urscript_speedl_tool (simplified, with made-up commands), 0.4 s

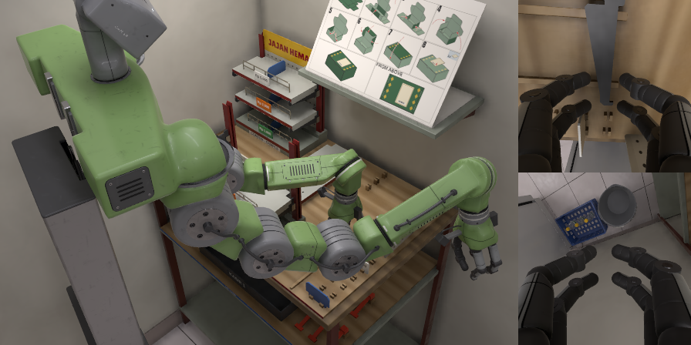R 422 1006 836, 18 98 -10, -32 15 93, 16, tips 18 -16 146, 18 16 146, -18 16 147, -18 -16 146. L 162 1163 1093, 0 100 0, 72 0 70, 31, tips 18 23 146, 18 -23 147, -18 -24 147, -18 24 147. Base. Camera 2062, -4 64 77, 100 6 0

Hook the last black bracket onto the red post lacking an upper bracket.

right: speedl(in_tool([0.000, 0.000, 0.000, 0.00, 0.00, 0.00]), a=5)
right: rq_move(223)
right: set_thumb([0.000, 0.000, 0.000])
right: set_index([0.000, 0.000, 0.000])
right: set_middle([0.000, 0.000, 0.000])
right: set_ring([0.000, 0.000, 0.000])
left: speedl(in_tool([-0.002, 0.000, 0.007, 0.00, 0.00, 0.00]), a=5)
left: rq_move(194)
left: set_thumb([0.000, 0.000, 0.000])
left: set_index([0.000, 0.000, 0.000])
left: set_middle([0.000, 0.000, 0.000])
left: set_ring([0.000, 0.000, 0.000])
set_base([0.000, 0.000, 0.000])
